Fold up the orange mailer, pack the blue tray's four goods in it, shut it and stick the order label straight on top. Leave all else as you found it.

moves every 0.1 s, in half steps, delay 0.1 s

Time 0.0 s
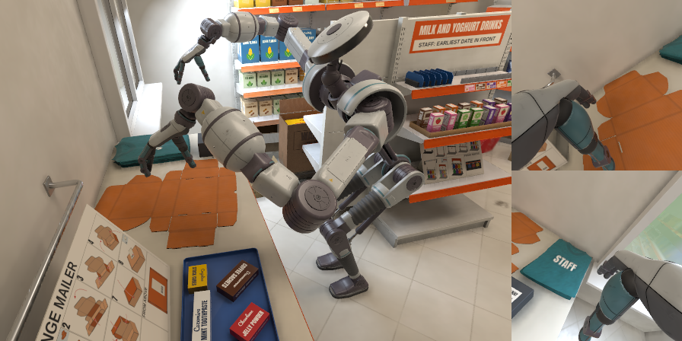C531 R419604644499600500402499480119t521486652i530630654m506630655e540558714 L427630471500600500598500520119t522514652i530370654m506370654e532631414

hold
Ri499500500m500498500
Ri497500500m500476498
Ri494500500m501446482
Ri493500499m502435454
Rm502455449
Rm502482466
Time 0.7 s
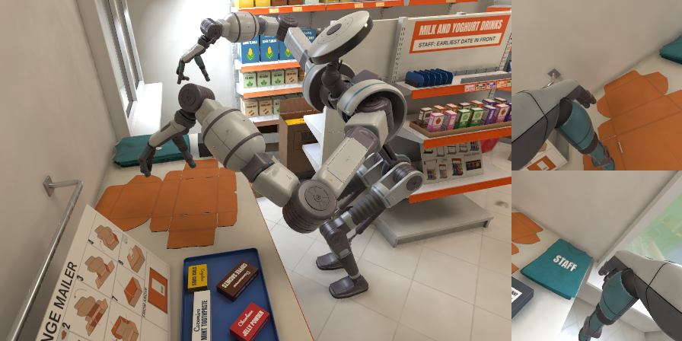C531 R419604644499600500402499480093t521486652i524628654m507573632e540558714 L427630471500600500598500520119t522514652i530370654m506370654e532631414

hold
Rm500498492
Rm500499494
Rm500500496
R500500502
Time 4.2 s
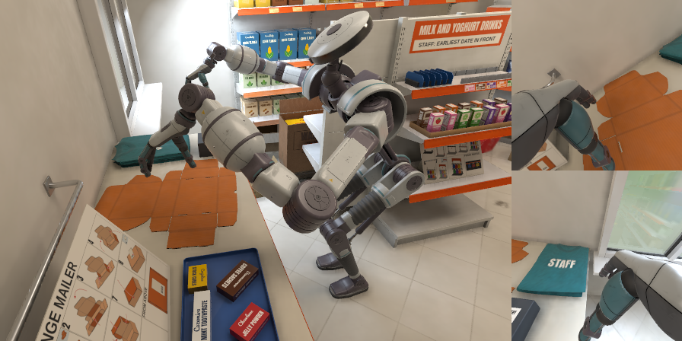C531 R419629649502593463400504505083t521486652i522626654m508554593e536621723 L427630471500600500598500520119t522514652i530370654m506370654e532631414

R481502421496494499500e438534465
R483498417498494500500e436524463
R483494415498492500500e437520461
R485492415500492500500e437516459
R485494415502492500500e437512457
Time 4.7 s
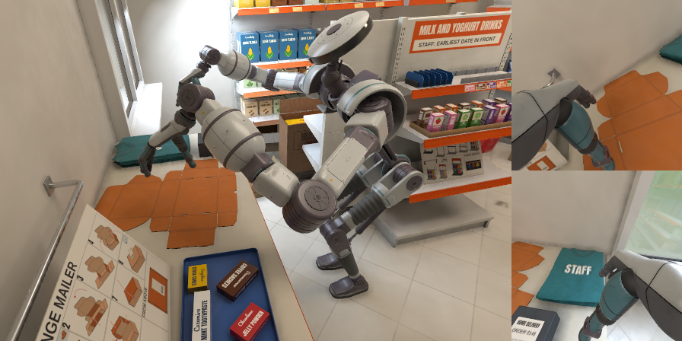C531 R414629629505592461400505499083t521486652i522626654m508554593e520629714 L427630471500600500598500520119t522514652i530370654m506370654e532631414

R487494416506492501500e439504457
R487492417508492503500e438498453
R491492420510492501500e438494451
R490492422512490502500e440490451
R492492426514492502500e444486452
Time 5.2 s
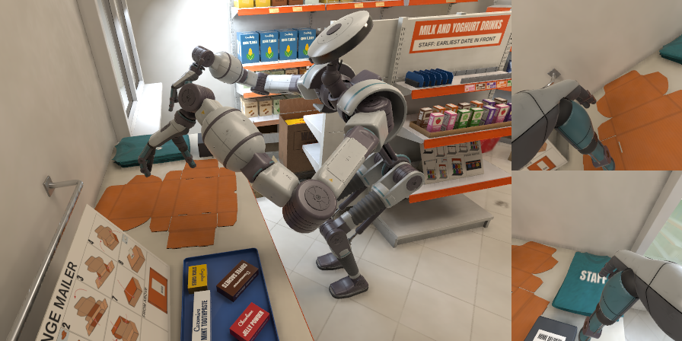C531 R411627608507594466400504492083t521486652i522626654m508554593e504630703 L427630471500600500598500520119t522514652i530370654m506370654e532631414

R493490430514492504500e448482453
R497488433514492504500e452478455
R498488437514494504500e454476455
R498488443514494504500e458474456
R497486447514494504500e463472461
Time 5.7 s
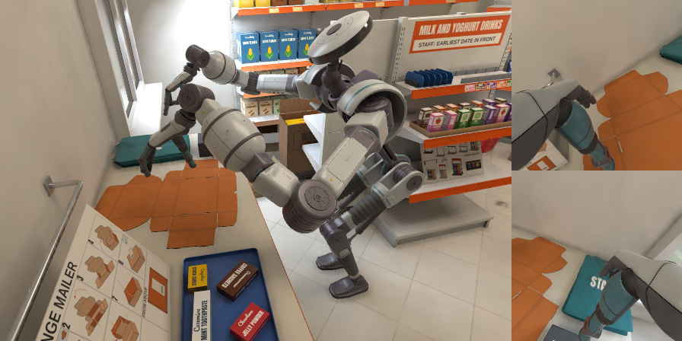C531 R410625591507597478401504485083t521486652i522626654m508554593e490625690 L427630471500600500598500520119t522514652i530370654m506370654e532631414

R499486451514496504500e467472463
R500486456514496504500e469474463
R502486458513496506500e471474462
R501486464511496506500e478476471
R502488468510498503500e481478475
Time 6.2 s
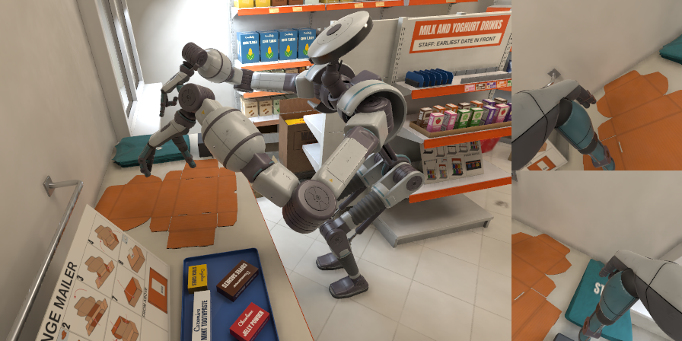C531 R409622579504599491402502482083t521486652i522626654m508554593e481618680 L427630471500600500598500520119t522514652i530370654m506370654e532631414

R502488474508498503500e483480475
R501490476508498503500e485482478
R500492482508498503500e488484482
R502496484506498503500e490488485
R501494490e495490491
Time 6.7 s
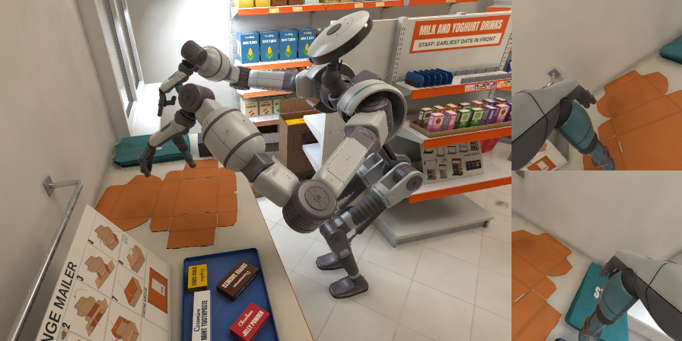C531 R409619573501600498402501480083t521486652i522626654m508554593e477613674 L427630471500600500598500520119t522514652i530370654m506370654e532631414

R501498494502500502500
hold
R500500500
hold
hold
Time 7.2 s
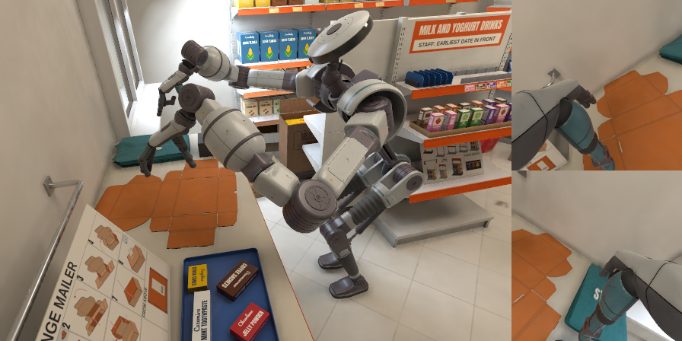C531 R409618571500600500402500479083t521486652i522626654m508554593e476612673 L427630471500600500598500520119t522514652i530370654m506370654e532631414

hold
B496503500
B488508501
B477516502
B467523503
B459529503
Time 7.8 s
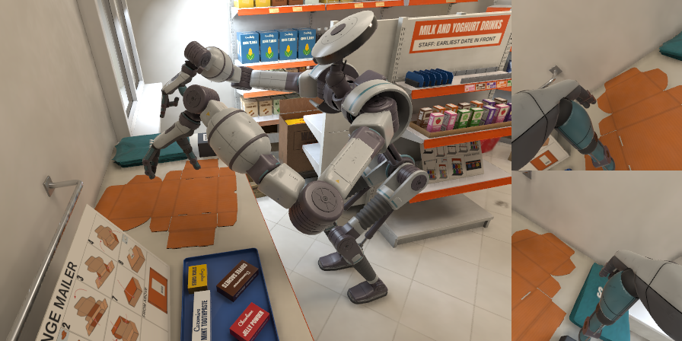C531 R415619568500600500402500479083t521486652i522626654m508554593e481612671 L433631468501600500598499520119t522514652i530370654m506370654e537631412

B454533503
B451535503
B450535503
B451534504
B455531503
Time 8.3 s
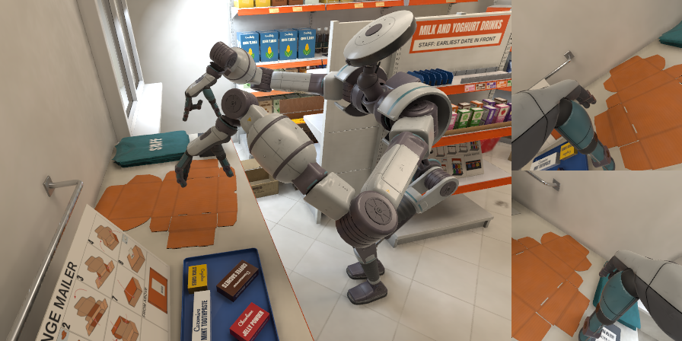C531 R443618553500600500402500478083t521486652i522626654m508554593e506612658 L462630454500600500598500521119t522514652i530370654m506370654e565631400

B461527503
B469522502
B479515502
B490507501
hold
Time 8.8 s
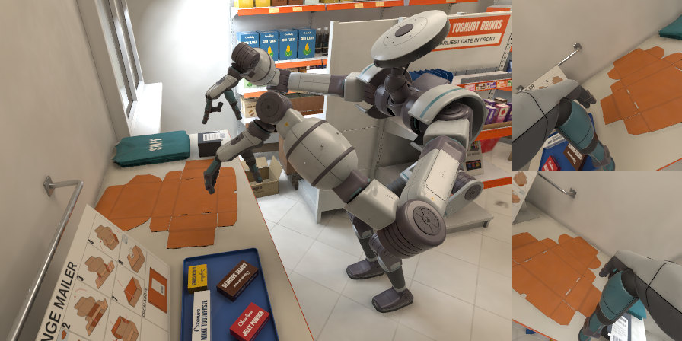C531 R463618544499600500403499477083t521486652i522626654m508554593e526612648 L482630444500600500597500522119t522514652i530370654m506370654e588631390

hold
hold
hold
hold
hold
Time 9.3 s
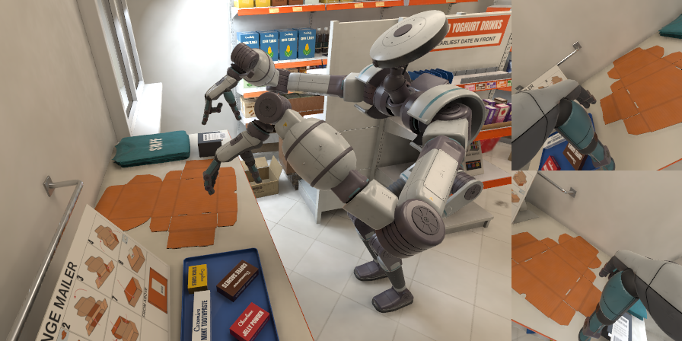C531 R462618544500600500403500477083t521486652i522626654m508554593e526612648 L481630445500600500597500522119t522514652i530370654m506370654e588631390

hold
hold
hold
hold
E504501
E522505
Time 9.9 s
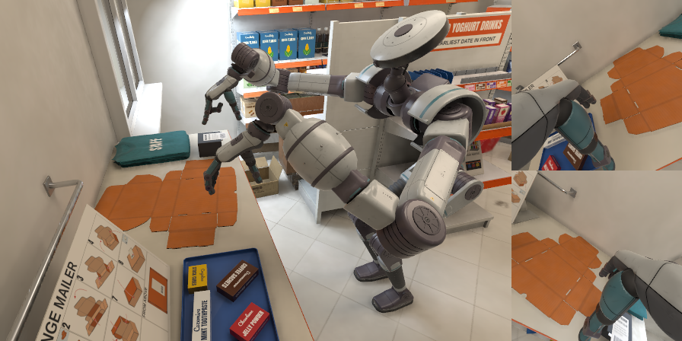C531 R462618544500600500403500477083t521486652i522626654m508554593e526612648 L482630445500600500597500522119t522514652i530370654m506370654e588631390

E548512
E569517
E569517
E549512
hold
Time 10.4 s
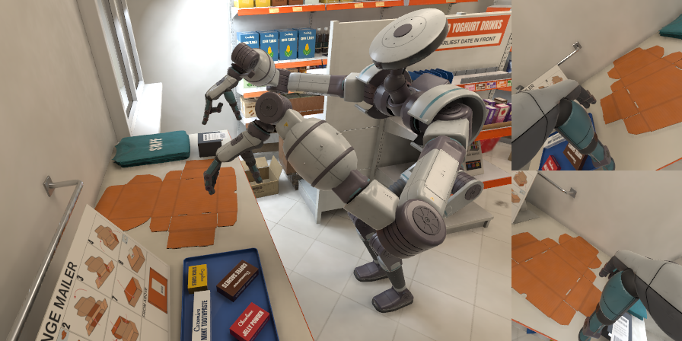C531 R462618544500600500403500477083t521486652i522626654m508554593e526612648 L481630445500600500597500522119t522514652i530370654m506370654e588631390

hold
hold
hold
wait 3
Li499500500m500510500
Li496500500m500537493
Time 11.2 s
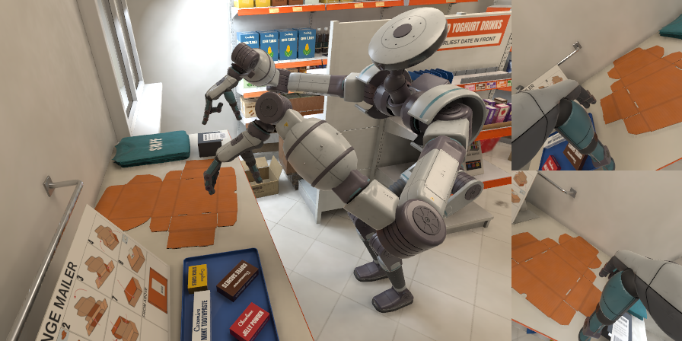C531 R462618544500600500403500477083t521486652i522626654m508554593e526612648 L481630445500600500597500522119t522514652i530370654m506370654e588631390

Li493500499m501564468
Li493500499m502558450
Lm503532451
hold
hold
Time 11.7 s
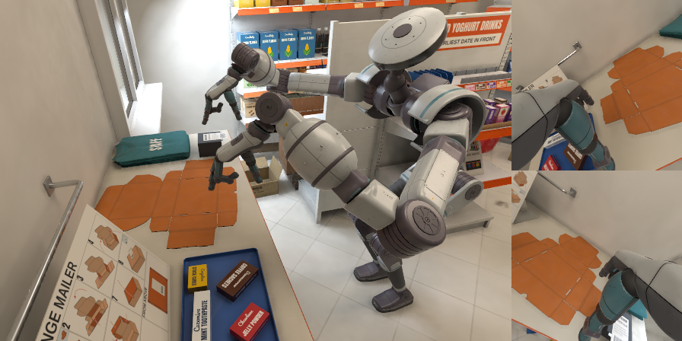C531 R462618544500600500403500477083t521486652i522626654m508554593e526612648 L482630445500600500597500522086t522514652i522371653m508443605e588631390

Lm500501496
hold
Lm500500499
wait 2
Re496516491
Re493536483
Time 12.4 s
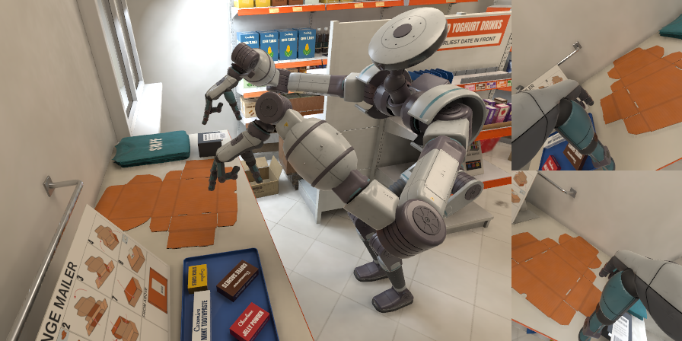C531 R462618544500600500403500477083t521486652i522626654m508554593e526612648 L482630445500600500597500522085t522514652i521371653m508446593e588631390

Re490546475
Re491546473
Re493538478
hold
hold
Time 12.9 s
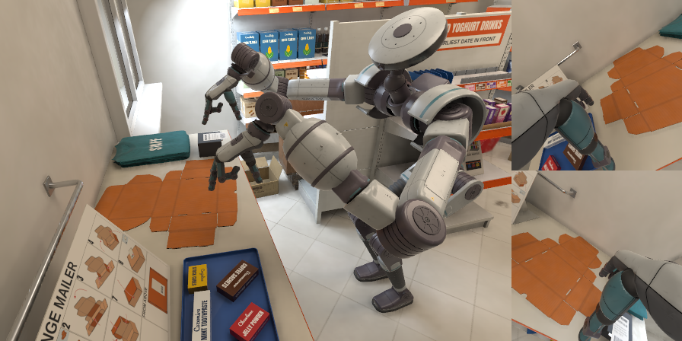C531 R462618544500600500403500477083t521486652i522626654m508554593e525622642 L481630445500600500597500522085t522514652i521371653m508446593e588631390

hold
hold
hold
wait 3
R484518501498500504500t500503501i500496501 L478512504500506504500t500497501i500510502
R467538499498500508500t500506501i500493500 L454526510501510507500t500494501i500513502
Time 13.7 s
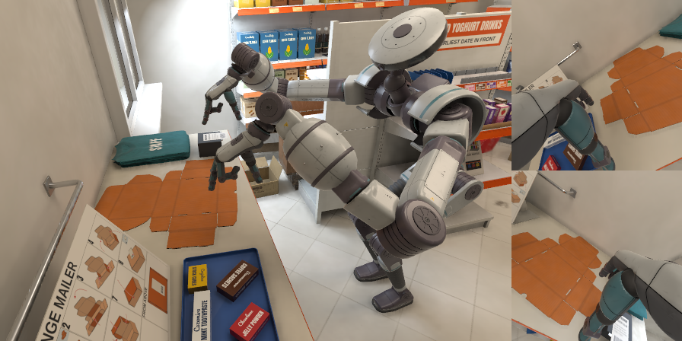C531 R462618544500600500403500477083t521486652i522626654m508554593e524623642 L481630445500600500597500522085t522514652i521371653m508446593e588631390

R457554500498500508500t500509501i500492500 L441536515500512509500t500491501i500514501
R455552500498498508500t500510500i500492499 L439534514499514511500t500490500i500511500
R459550501497498510500t500510500i500491499 L443532514499514511500t500490500i500510500
R460546500497500510500t500510500i500490500 L444530512499514511500t500490500i500510496
R460550500497500510500t500510500i500490495 L443530514499512511500t500490500i501510491
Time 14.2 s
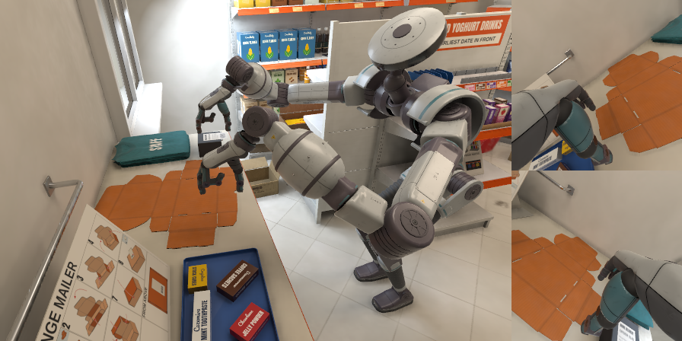C531 R452629544493600498403493476063t522500653i522611655m508554593e526629644 L468637448493600500599507512062t522500653i521391654m508446593e584636394

R458550499497498510500t500510499i501490489 L442532513499512511500t500490499i502510486e487516516
R459552501497498510500t500510494i502491485 L443534514499514511500t500490494i501504492e487516516
R459548501496500512500t502511487i501497492 L444532512501514512500t501489487i501503492e486518518
R460550500497500510500t502511482i501496492 L444532512501514512500t502489482i501503494e485520520
R460548500497500510500t501511495i501493496m500500499 L443532511501512512500t501489494i501507495m500500499
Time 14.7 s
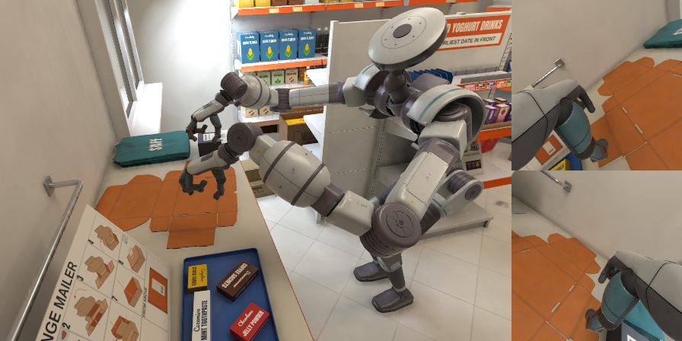C531 R441642544485599496404485476037t523517647i524595640m508554593e528637644 L453645451485599501599515500037t523483647i523405640m508446593e580640399

R461550498497498510500t499498503i500500498m500499500 L444534512499512511500t499503503i500501499m501500500
R462548499498500508500t500499496i500501499m500500501e507520499 L449536512500510509500t500501496i500499499m501500500
R468548492499500506500t500504496i500496499m500500499e503516495 L458540512499506506500t501501494m500500501
R471544490t500499497i500500499m500501500 L469544509
R475548487t500500499i500499499 L474548507t500499498
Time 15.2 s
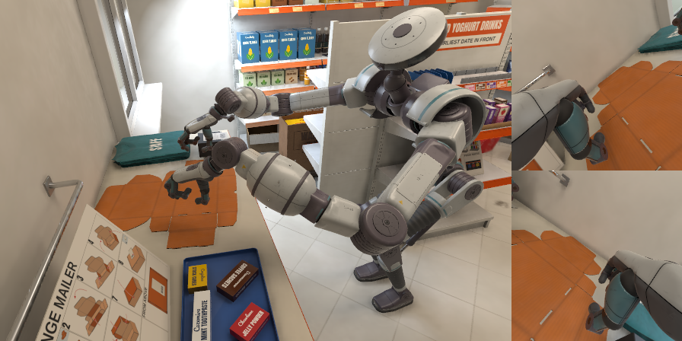C531 R431654543479598495405478476027t524525637i524591636m508554593e530642644 L439654454478598502597522491030t524477636i524408635m509446593e575644405

R474546489t501498496i500503499 L472544506
R475546487 L471546508t500500499
R475544487 L473546509
R480540492 L479542505
R487534495 L487534504
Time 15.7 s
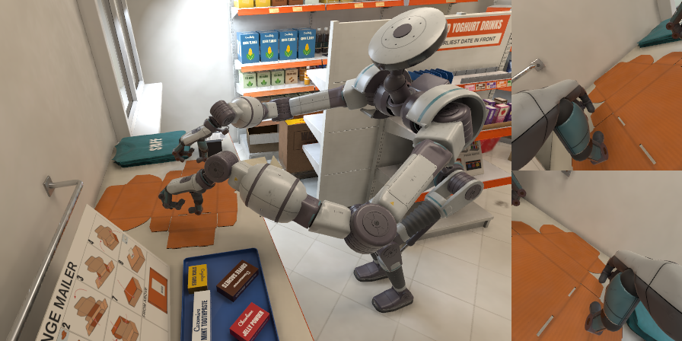C531 R424666540478597495406478476029t524524633i525593635m508555593e529647639 L432666456478598502597522490029t524476633i524408635m509446593e572649411

R495528497 L494526504
R498522499 L498520499e504504497
L500512500
R500504500
hold
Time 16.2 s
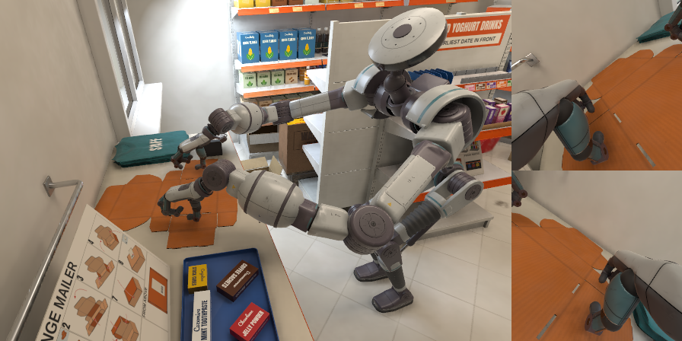C531 R422673539478597495406477476030t524524633i525593635m508555593e530650637 L431673457478597502597522491029t524476633i524408635m509446593e572651412

hold
R500508500 L500510500
R498524499 L498528499
R496532498 L496536498
R496526498 L496528500
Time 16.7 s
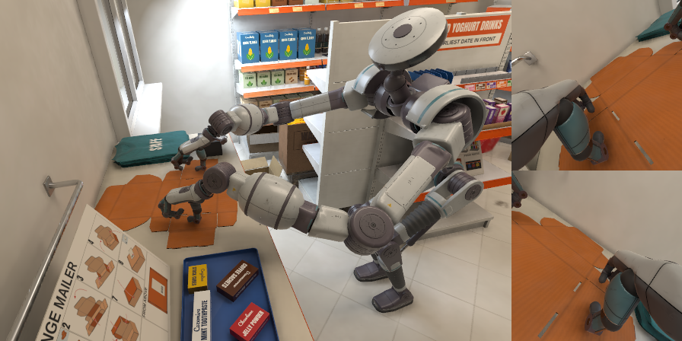C531 R422676539478597495406477476030t524524633i525593635m508555593e530651637 L430676457478597502597522490029t524476633i524408635m509446593e572652412

R497516501 L497516501
R497516501t500500501 L497516501
R496516500
Rt500499502
hold
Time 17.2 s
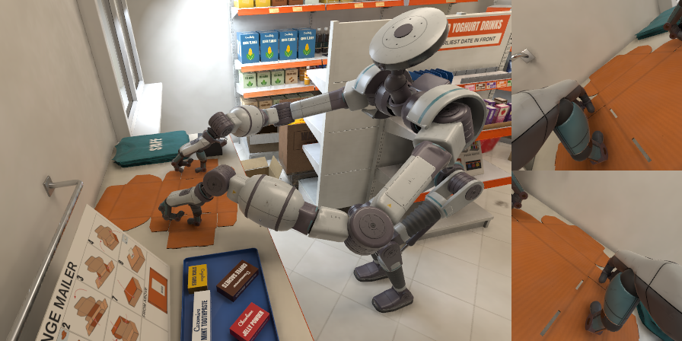C531 R422677539479598495406478476029t524524632i525593635m508555593e530652637 L430677457478598502597522490028t524476632i524408635m509446593e572653413

hold
R503516499 L505516498
R516518499499498502500t500498502 L522518500501498503500t501501502
R531518500499496502500 L545518500501496503500t502503502
R545520500500494500500 L560522502500494500500
R552522500499494502500t501493502 L569526502500494500500t502507502
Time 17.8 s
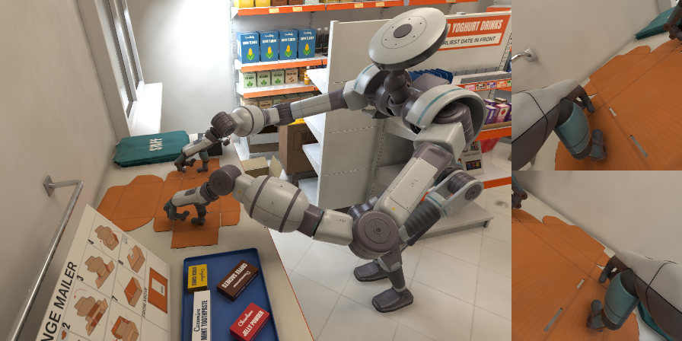C531 R426677539479598494406478474025t523528632i525593635m508555593e531653638 L436677457478598502597522492025t524472633i524408635m509446593e575655410

R553524498499494502500t502492503 L571528503501494503500t501508502
R553526498499494502500t502491503 L571530503501494503500t501509502
R554530496499494502500t502490503 L571534503501494503500t501510502
R553530498500494500500 L572534501499492502500t502510502
R553532498502494501500t503489503 L573536502499492502500t502510502
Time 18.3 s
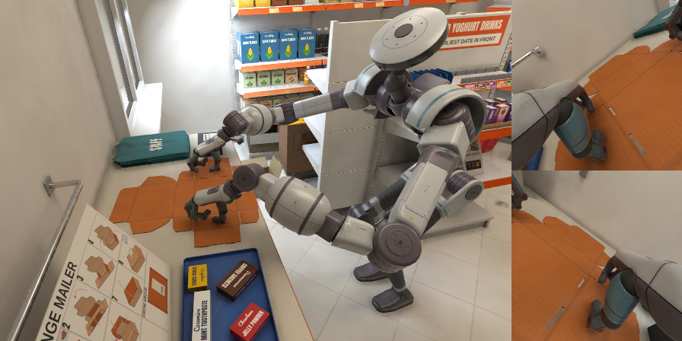C531 R440677539479598493407478469026t523528633i525593635m508555593e536655645 L454678458478598501598522497026t524473632i524408635m509446593e587659402

R553532498501494503500t503488503 L572536501501494503500t502511503
R555532497499494502500t503488503 L572538501501494503500
R554532496499494502500t503488503 L572538501500494504500t502512502
R553532498498494504500t503488503 L571538503500494504500
R548532498498494504500 L564538502500494504500t501513502
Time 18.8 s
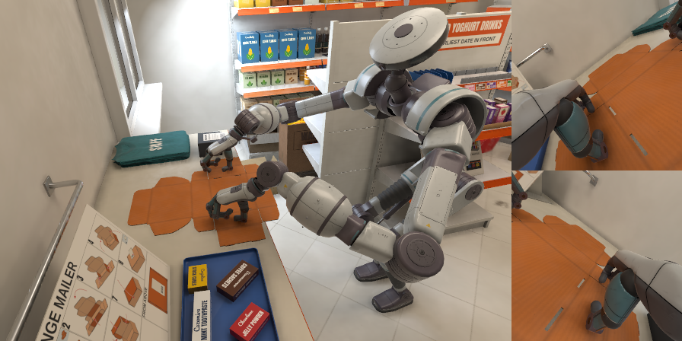C531 R453677539480598492409479464027t523526633i525593635m508555593e540656651 L472678458479598499598521503026t525473633i524408635m509446593e598662396

R541532499t504487502 L555538501500494504500
R529532497499498502500 L538536501t501514502
R514530498499498502500 L520534501t501515502
Rt504487502
L501534498t501515501
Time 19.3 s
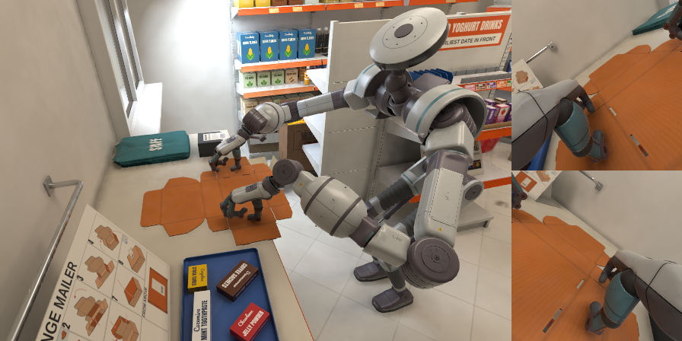C531 R461677539481598491410479461029t524524633i525593635m508555593e543656655 L482677458479598499598521506027t525474633i524408635m509446593e606663392

Rt503488501 Lt501515500
Lt502516500
Rt503489500 L500534500t501515500
R501516498t504489499 L502518501t501513500
R501488498 L502490501
R501474498t505491500 L500478500t502510500
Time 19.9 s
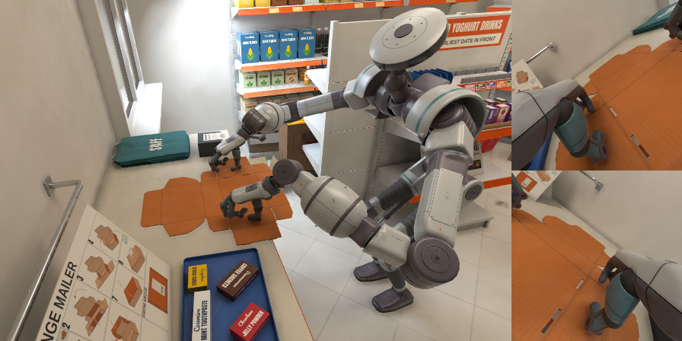C531 R461677539481598492410479461032t525522633i525593635m508555593e543656655 L482677458479598499598521506030t524477633i524408635m509446593e606663392

R501476498t501499500 L500480500t503504500
Rt498507500 Lt500493500
Rt496509500 Lt498491500
Rt497507500 L498500499
Rt498504500 Lt499496499
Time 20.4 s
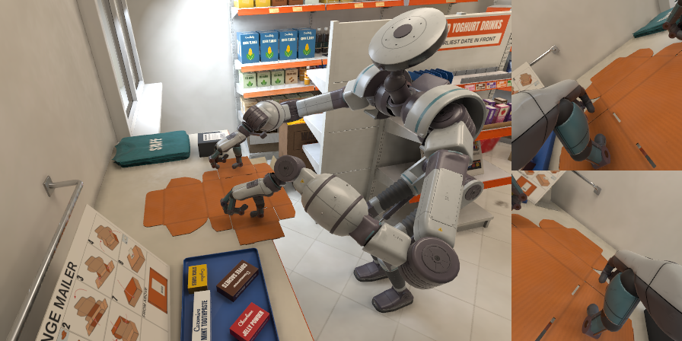C531 R461673538480597491411478461033t527520634i525593635m508555593e543655655 L483674458478597499597522506033t525480634i524408635m509446593e606663392

hold
R479492494505502491500 L507494517500496496500t499503506i499496506
R441476483511508474500e439466430 L517482549501492489500t496507513i497493512e460496522
R408462473517512459500e410446391 L524474575504488484500t497509516i497491516e436494537
R398460470518512453500e407434369 L529472584503486481500t499508513i499491513e424496547
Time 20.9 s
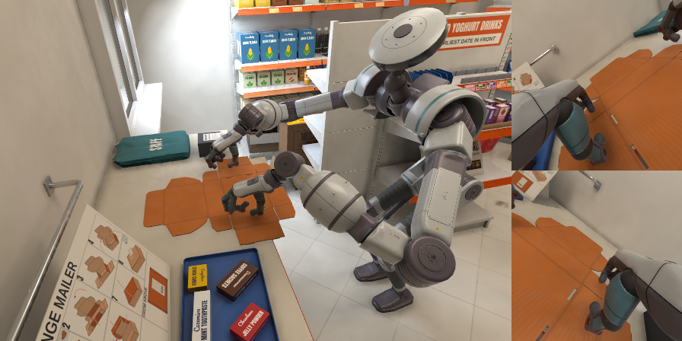C531 R456671537487599494408486463029t524524634i525593635m508555593e538653650 L484672462481598499598519508036t523480640i523403642m509446593e603662393

R401464469517512455500e416434365 L529472587503486481500t502506507e421498554
R405464471516510461500 L529466587503486481500i500497502e419494557
R409480471512508472500 L525474583502488483500t501501500i500499500
R412500470 L515484575500490487500t500502500
R411518472503502499500 L503500569500494491500t499502500
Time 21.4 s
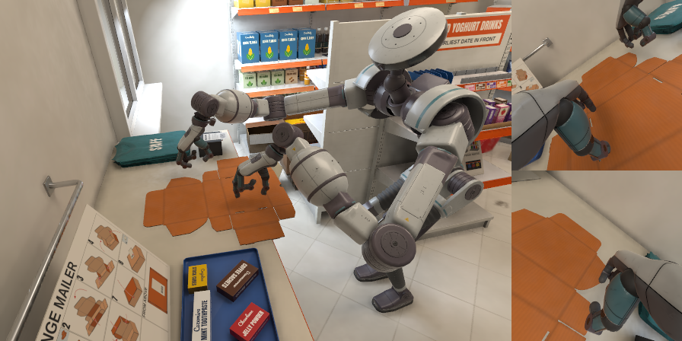C531 R433662530524597507407525472029t525524634i525593635m508555593e518636616 L492665484495600500598504521049t523489653i521393655m509446593e584661406

R411520472 L492512563
R411520472 L484520557
R412520470 L482520553t499500500e471506539
R430518478 L487516543e478502529
R463510488
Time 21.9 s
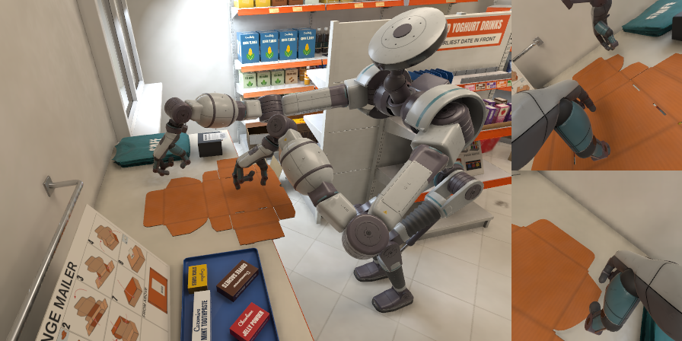C531 R411666523527596507408528473029t524524634i525593635m508555593e513627591 L490667500500600500597500523051t522491653i521393655m509446593e573663419

L500504504
hold
hold
hold
hold
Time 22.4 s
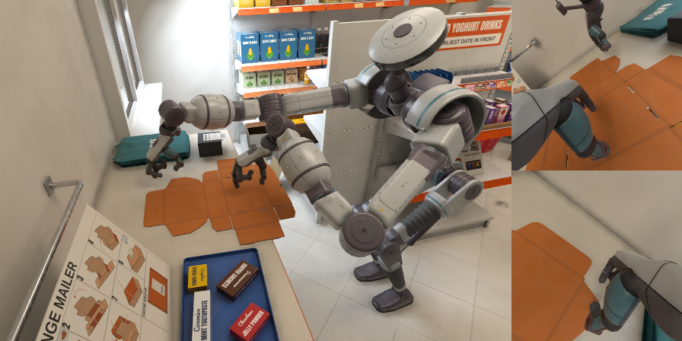C531 R407667522525597508407526473029t525524634i525593635m508555593e513625585 L490668502499600500597501523051t521491653i521393655m509446593e572663421

R500502500 L500500500
L500502500
L500520500
L500536500
L500536500
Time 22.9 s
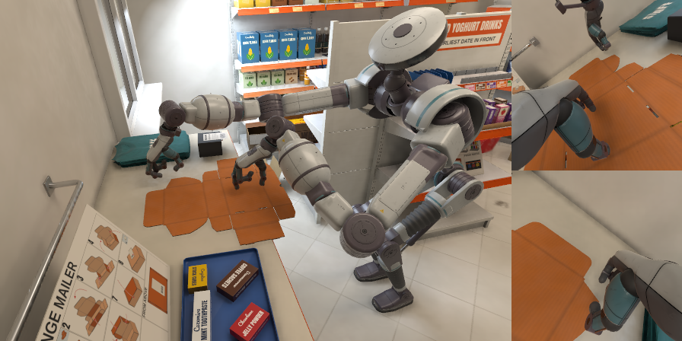C531 R406667522525597508407526473029t525524634i525593635m508555593e513625585 L490671502499600500597501523051t521491653i521393655m509446593e573664420

L500524500
L500516500
L500520500
L500524500
L500526500i500501500
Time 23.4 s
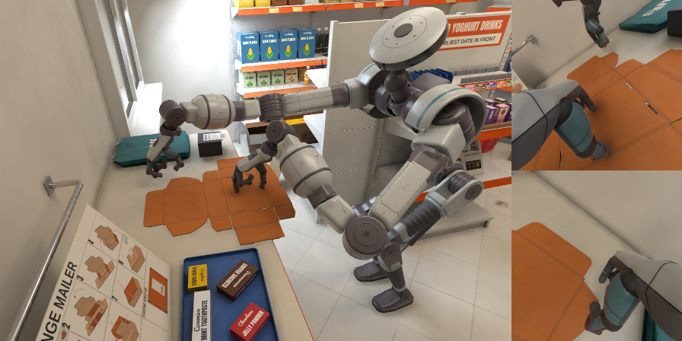C531 R407667522524597508407526473029t525524634i525593635m508555593e513625585 L490674502499600500597501523051t521491653i521392654m509446593e574667420

Lt501501500
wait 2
R498520499 L500526500498500504500
R498536499 L502524501495500509500i501502501
R498548499 L503524499495500511500t502501501
R498542499498498499500 L503522499496500512500
R498528499 L503522499496500512500
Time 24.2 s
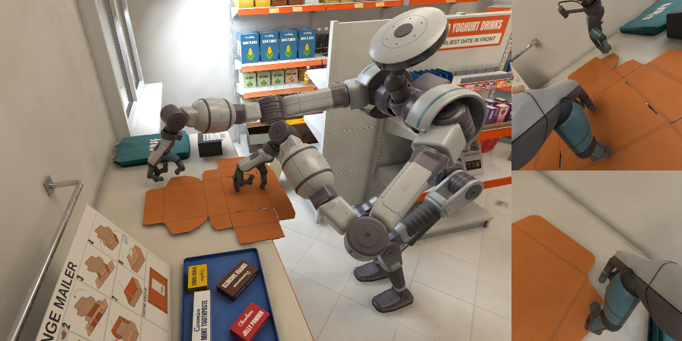C531 R407673522524597508407526473029t525524634i525593635m508555593e513628585 L490674503494600499597506523052t521491653i521393655m509446593e576667420

R500512500 L502522501495500513500
R506502501 Lt500497500i500502500m500500499
R518504505e499508533 Lt500492500i500506500m500500496
R525506508e502516544 Lt501487500i501512500
R529504510 Lt501486500m500500496
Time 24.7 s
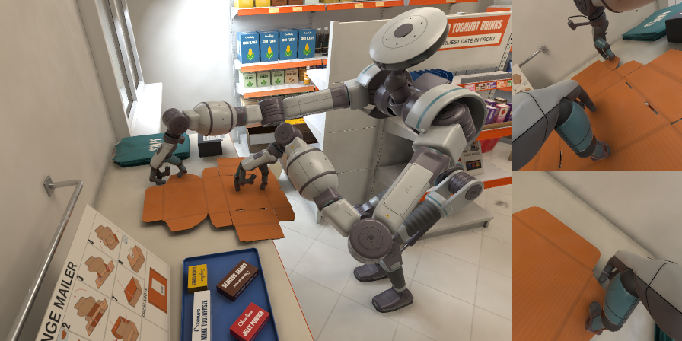C531 R409676522524597507407525472029t525524634i525593635m508555593e514631589 L490673503486599498596514523051t521491653i521393655m509446592e578668418

R528504507 Lt501489500i501509500m500500496
R524504506i500497500 Lt501492500i501504500m500500496
R513504505t500499500 L495526497499500493500t501496500i501501500m500500496
R506500501i500497500 L493528496501498485500t500498500i501500500m500500496
R504476500m500499500 L492528498503498481500t500499500i500499500
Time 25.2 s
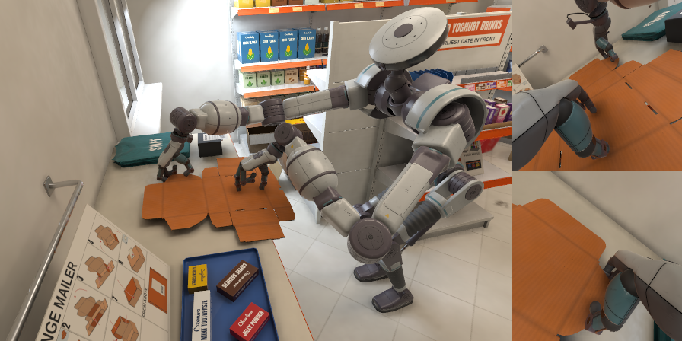C531 R416675524524597507407525472030t524524633i524594635m508555593e515635597 L490673503488599498597512523046t521488653i522397655m509445585e577668419

R508448502i500497500 L492530498503500481500t500501500m500500501
R514426503 L496528498502500487500i500498500m500500503
R520422506 Li500497500m500500504
R526426507i501496498e494468524 Lt501501500m500500504
R530428507
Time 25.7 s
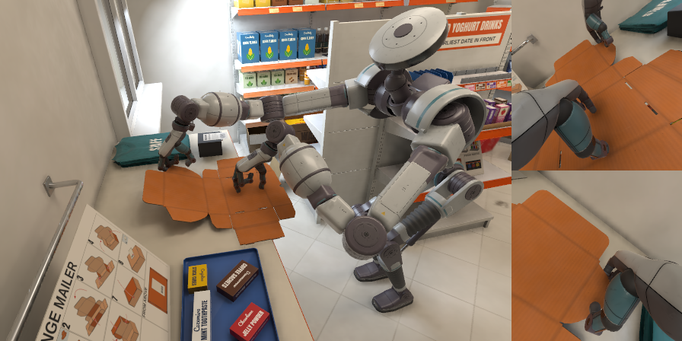C531 R419662525524597507407525472030t524523633i524594637m509554593e514631600 L490674503499600501597501523046t520488653i521397654m509446586e575667421

R537430510i501495497 Li500497500m500500502
R542436510m500501501 Lm500500502
R548440511500500500500i501494497 Lt501502500
R554446512499500502500i501494497
R562452516498500504500 Lm500500501
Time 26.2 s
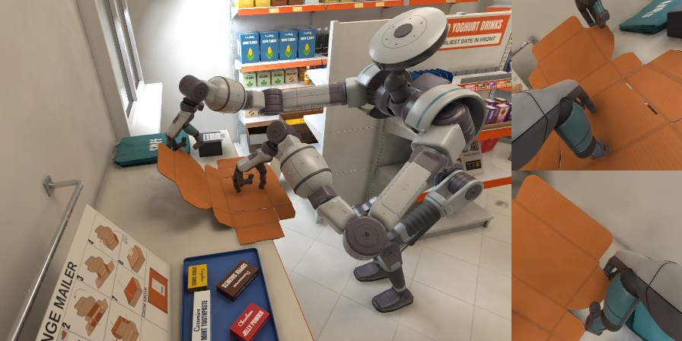C531 R430644528523597507407524472030t524523633i524594636m509554592e514626609 L490674503498600500597502523047t521489653i521397654m509446590e575668421

R560460515497500505500e510500550
R538476508i500496497
R513494502i500497498
hold
Ri500499500
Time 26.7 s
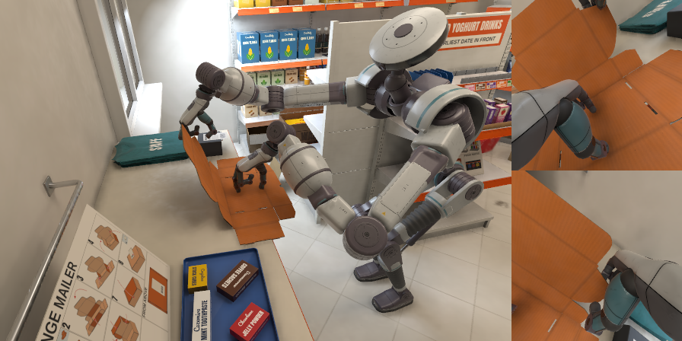C531 R442635530519598506406520472028t524523633i525590633m509554593e516626618 L490674503498600500597502523047t521488653i521397654m509446591e575668421

Ri499500501 Lm500500501
Ri499501501
R492506498i499501501
R462524492500500496500
R432546483502498492500i499500501
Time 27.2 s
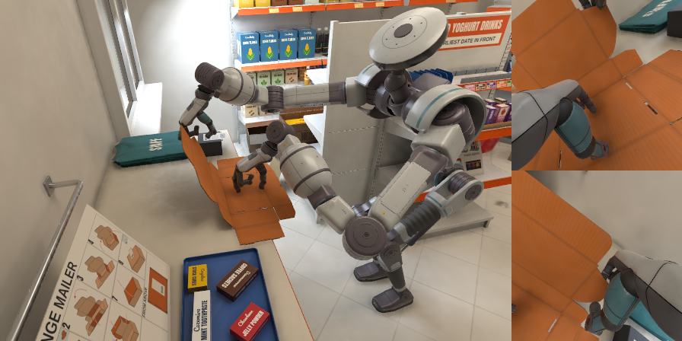C531 R441636530520598506406521472029t524523633i525591634m509554593e516626618 L490674503499600501597501523047t521488653i522397654m509446591e575668421

R419566479502498492500
R423574479503500495500
R434582484
R445590485i500500499e499518466 L500524500
R455598488 L500506500e496492498
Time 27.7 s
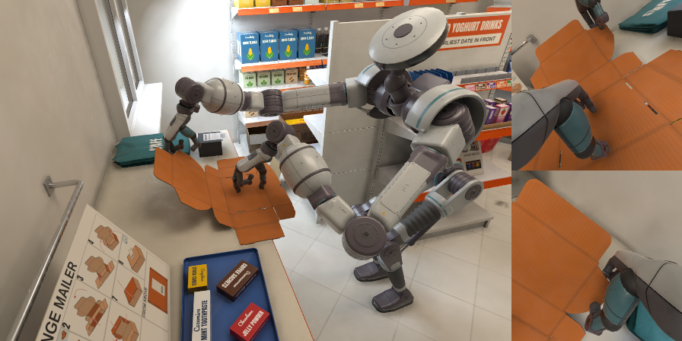C531 R424650526526596507408527472030t524523633i524592636m509555593e514626603 L490674503499600501597501523047t521489653i522397654m509446591e574668421

R463596490m500499499 L500484500
R479566494 L499462493499500497500
L503448477499500497500t500501500i500498500m500500502
R502498501 L508462437
L513482396m500500501e552482430
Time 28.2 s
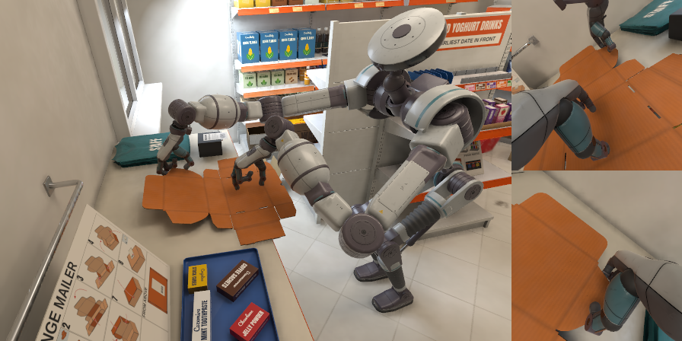C531 R417667524526596508408527472029t524523633i524593635m509554592e514631598 L489668501501600500597499523050t521490653i521394654m509446592e572664420

L512500371e572486416
L510500370e576484418
L511500373e580484424
L513498374e582482428
L512496371e581480434
